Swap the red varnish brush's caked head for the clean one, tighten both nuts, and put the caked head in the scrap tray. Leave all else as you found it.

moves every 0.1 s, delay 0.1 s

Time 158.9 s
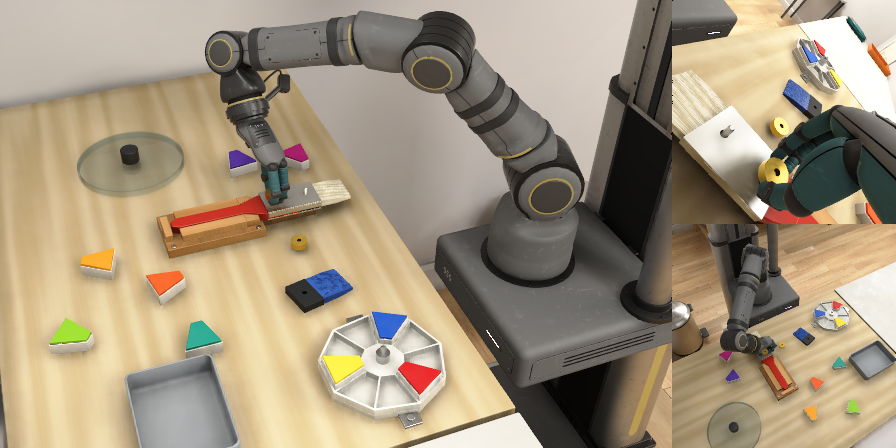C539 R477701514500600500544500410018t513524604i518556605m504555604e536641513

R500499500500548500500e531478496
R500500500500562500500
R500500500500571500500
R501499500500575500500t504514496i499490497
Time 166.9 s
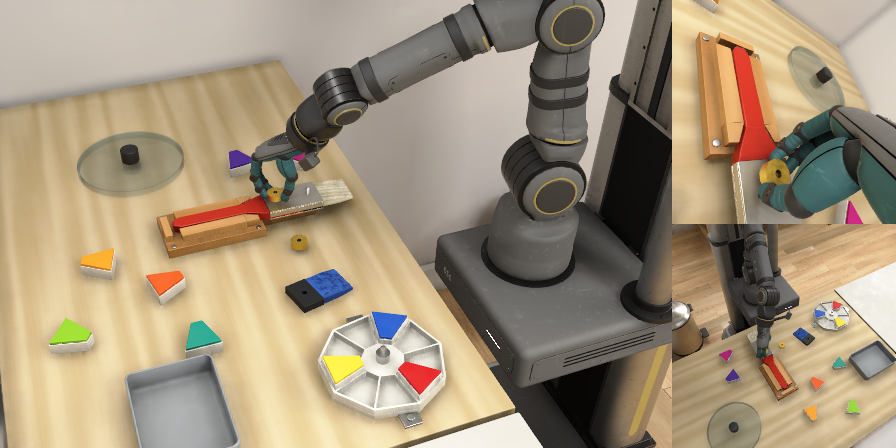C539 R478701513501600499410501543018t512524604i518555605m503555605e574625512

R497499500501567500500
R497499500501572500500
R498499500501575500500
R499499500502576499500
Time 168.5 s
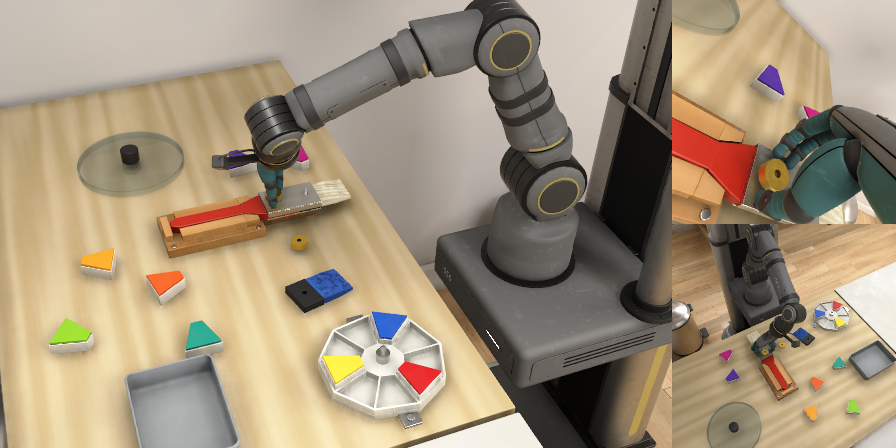C539 R477701513500600499484501599034t512516604i518563605m503562605e556629506

R501500499500434500500
R500500499500440501500
R500500500500445501500
R500499500500448501500
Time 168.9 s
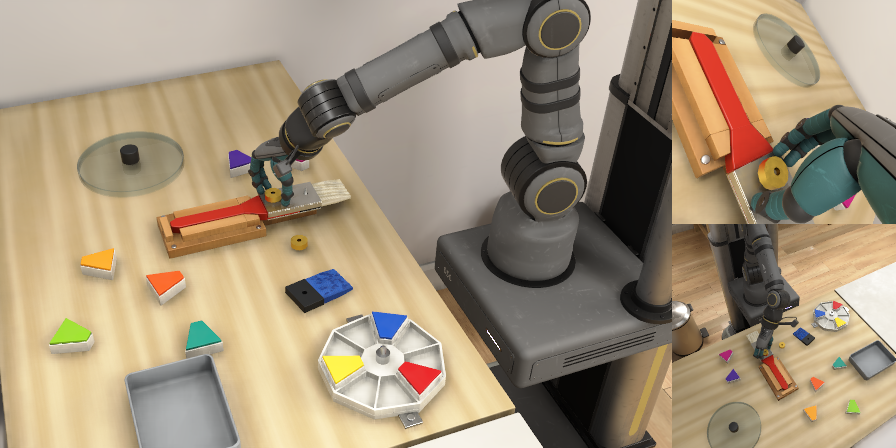C539 R478701513501600499422501563037t512514605i518564606m504564605e571625511

R500499501500451500500
R499499501500453501500
R499499502500453501500
R499499502500452501500
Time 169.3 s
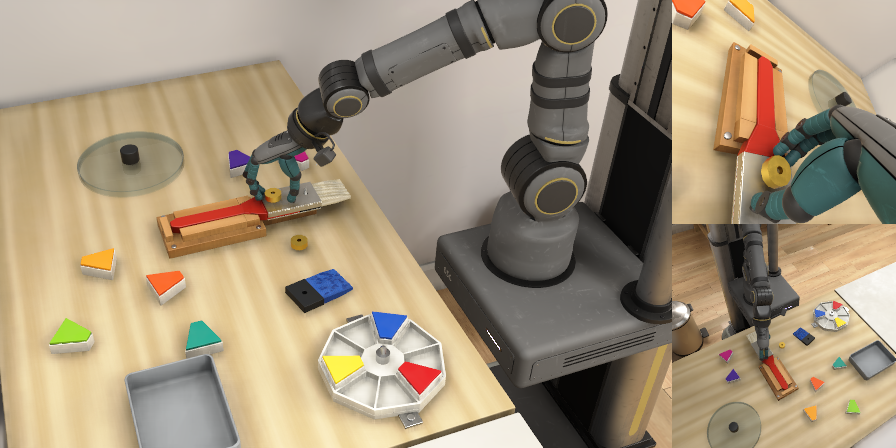C539 R478701513501600499402501520037t512514605i518564606m504564605e576625514

R498499501500451501500
R498498500500449501500
R497498499499444501500
R498498499499439502500
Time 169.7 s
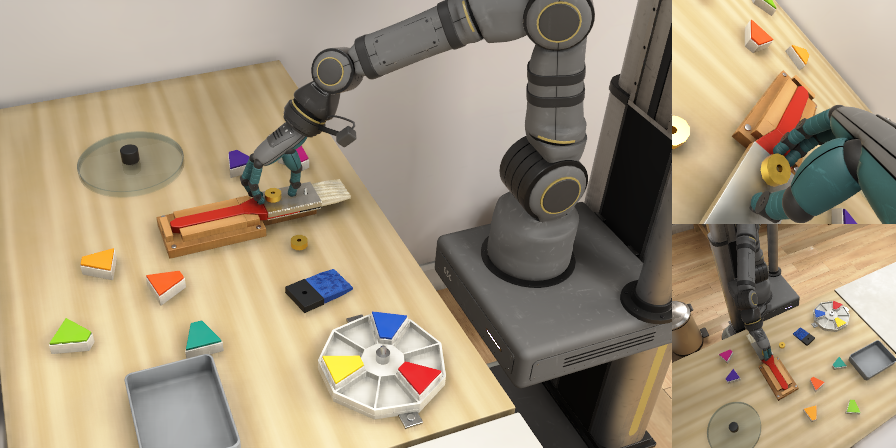C539 R478702514502600500406502465037t512515605i518564606m504564605e573625515

R498499500499433502500
R498499500499428502500
R499500500499425501500
R499500500499424500500t500503500i500498500
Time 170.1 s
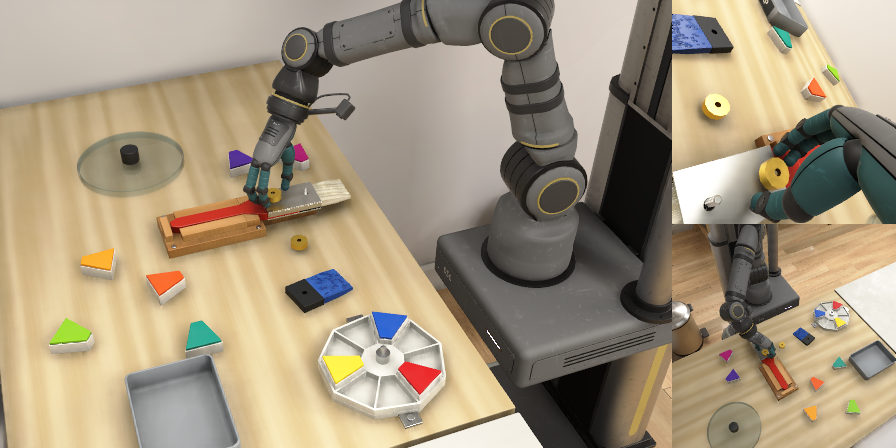C539 R478701514501600501440501420037t512515605i518564606m504564605e558628512

R500501500499429499500t500508500i500492500m500494501
R500500501499438499500t500512500i500488500m500489501
R500500501499455499500t500506500i500494500m500488501
R500500500499474499500t500505500i500496500m500494500
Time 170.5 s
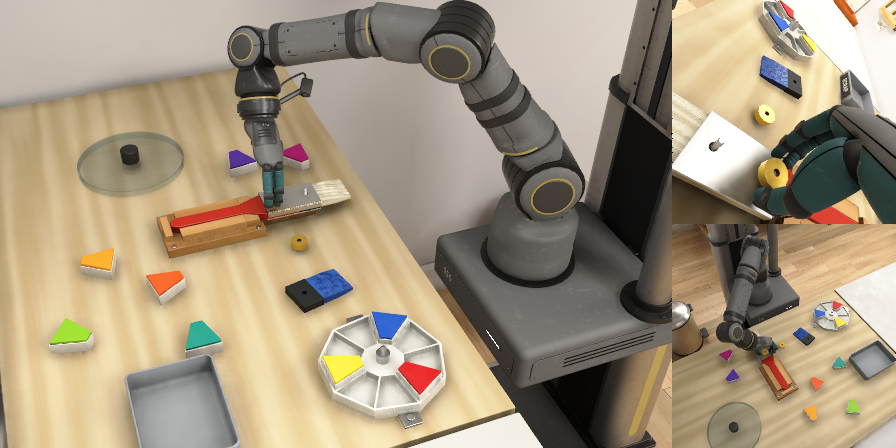C539 R477701514500600501523501403026t513521605i518558606m504560606e540637512

R500500500t500503499i499496499m500500499
Rt500510497i499492498m500499498
Rt500516495i499489497m500497498
Rt500514495i500490497
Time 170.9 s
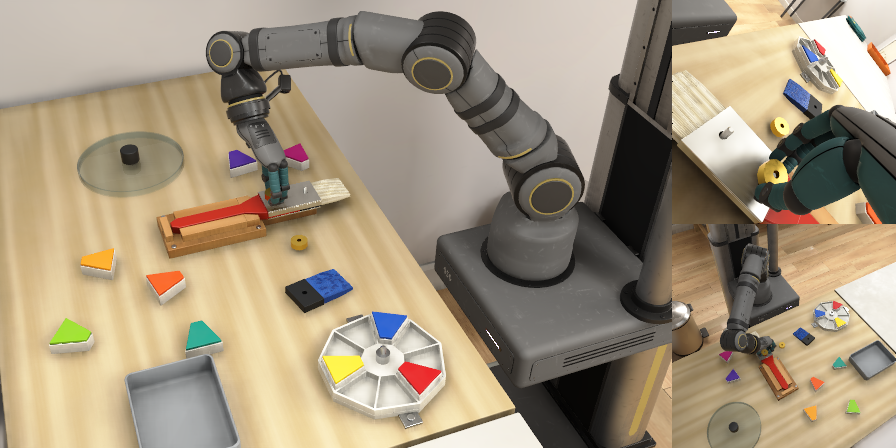C539 R477701514500600500544500410020t513522605i518555606m504555605e536641513

Rt500511497i500492498
hold
R500499500500507500500t500515496i499490497m500495499e504497496
R500499500500521500500t500516495i499489496m500495498
R500499500500539500500t500517495i499488496m500494498
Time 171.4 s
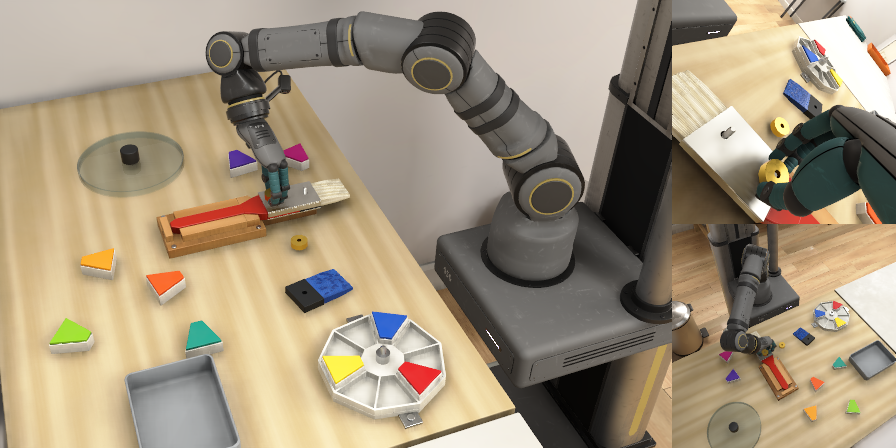C539 R477701514500600500543500410018t513524604i518554606m504555605e536641512

R501499500500556500500
R501499500500567500500
R501499500500573500500
R500499500500574500500t503518494
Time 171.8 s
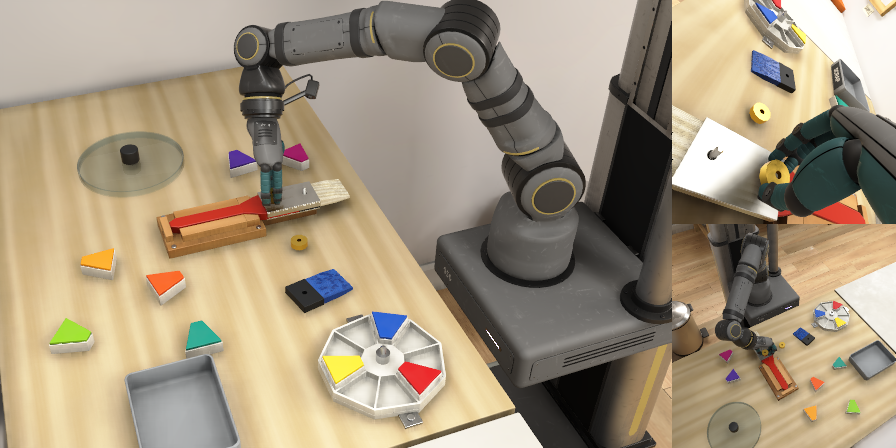C539 R478701514500600500496500400018t511524604i518554605m503555605e545634512

R500500500500573500500t504520493i499487495m501493497
R500500500500568500500t505522492i499486495m501492497
R500500500500562500500t505523492i498485495
R500500500500556500500m500491497
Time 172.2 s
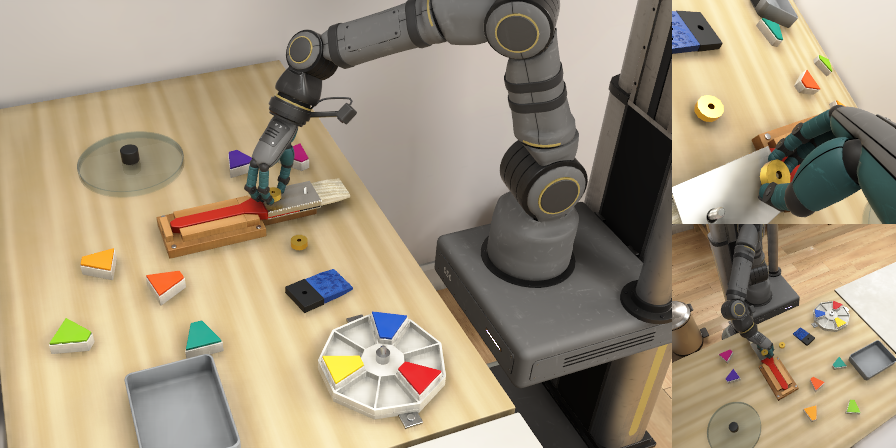C539 R478701514501600500434501425017t511524604i519553605m503555605e564627513

R499500500501552501500
R499499500501549501500
R498499499501547501500
R498499499500547501500
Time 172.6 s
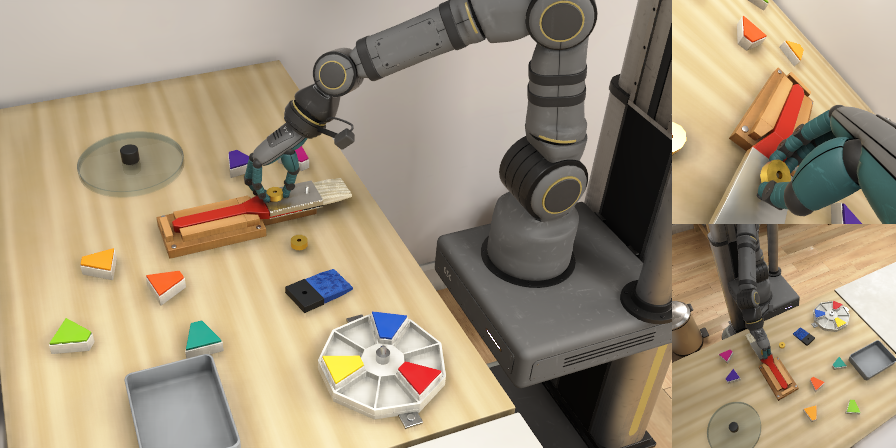C539 R478701514502600500403502477017t512525604i517554606m503555605e575625515

R498499499500548501500
R497499500500549501500
R497499501501551501500
R497499501501554501500
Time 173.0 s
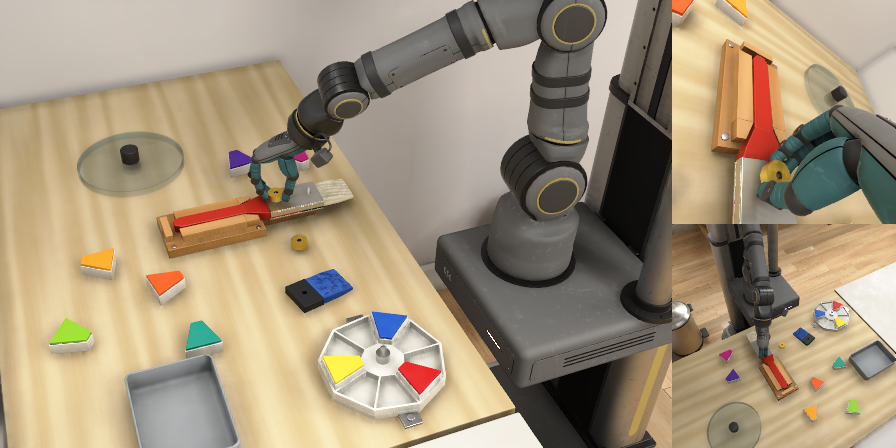C539 R478701513502600499403502526017t512524604i517554605m503555605e576625513

R497499501501559501500
R498499500501565501500
R498499500501571500500
R499500500501575500500
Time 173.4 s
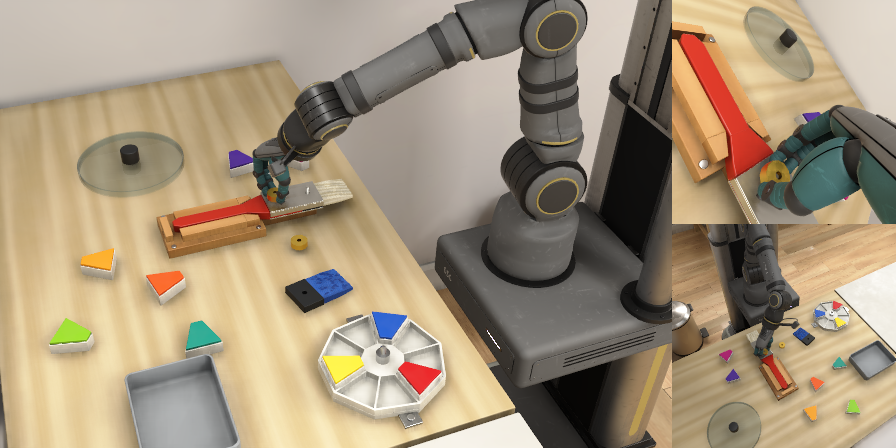C539 R478701513501600499432501574017t512524604i517553606m503555605e567626510

R499500500501577500500
R500500500501573499500
R500500499500565499500
R500500499500551499500t501513496i500491497m500496498
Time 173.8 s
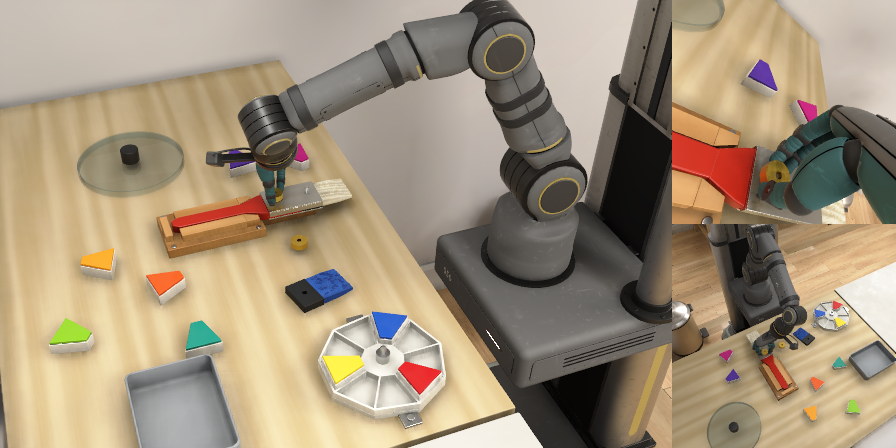C539 R477701514499600500504501600017t512524604i517553606m503555605e550632504

R500500499500532500500t500501500i500499500m500499500
R500500499500510500500t500499500i500501500m500501500
R500500499500486500500t500498500m500501500
R500500499500465500500t500498500i499501500m500502500
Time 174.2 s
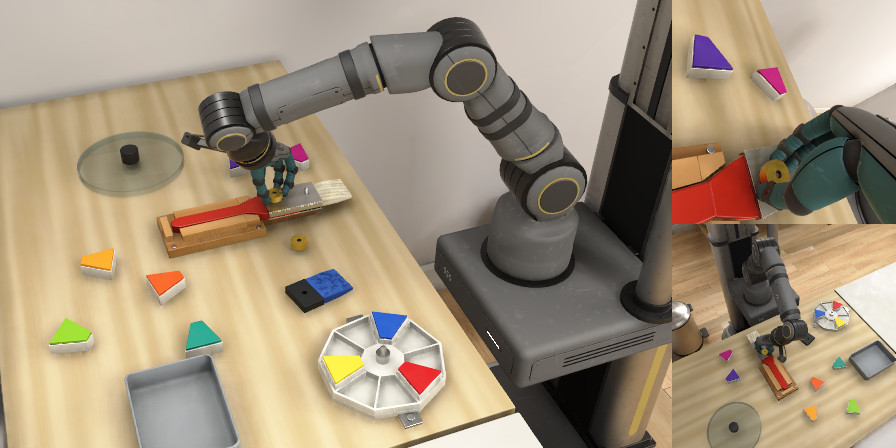C539 R477701514500600500554500584019t512524605i517555606m503556606e541638502

R500499499500446500500t500497500i499502500m500502500
R500499499500434500500t500493500i500508499m500507500
R500499500500426499500t500492500i501509499
R501500499500425499500t500494500i501506500
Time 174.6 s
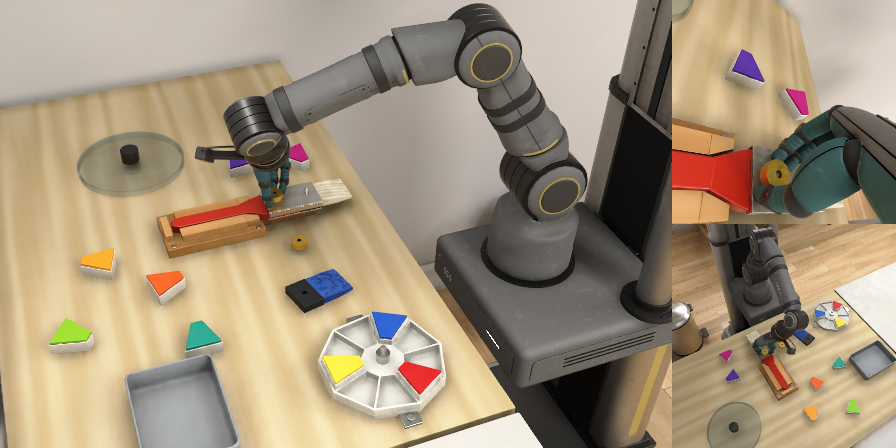C539 R477701513500600500512500599026t512520605i517559606m503559606e550632504

R501500500500427500500i501502500
R501500499500432500500
R501499500500438501500
R500499500500443501500
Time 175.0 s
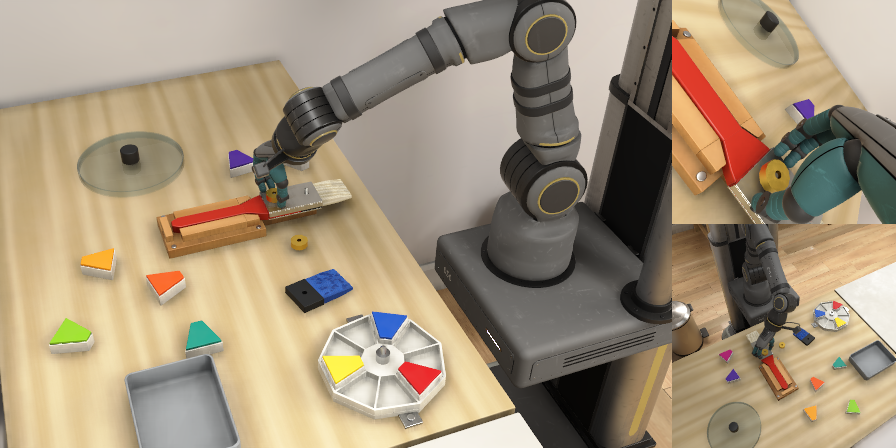C539 R477701513501600500446501584037t512515605i518565606m503564606e567626510

R500499500500447501500
R499499500500450500500
R499499501500452500500
R499499502500453501500
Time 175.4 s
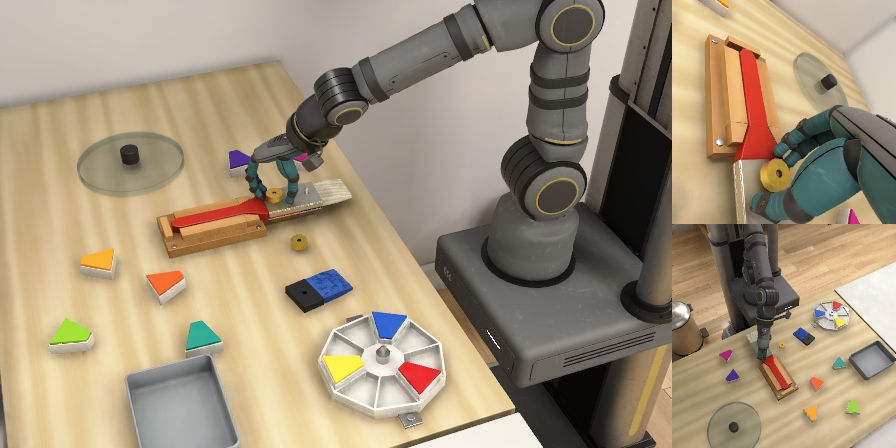C539 R478701513501600499405501531037t512514605i518564605m503564606e576625513

R499499502500453501500
R499499501500452501500
R498499500500450501500
R498499499499446501500
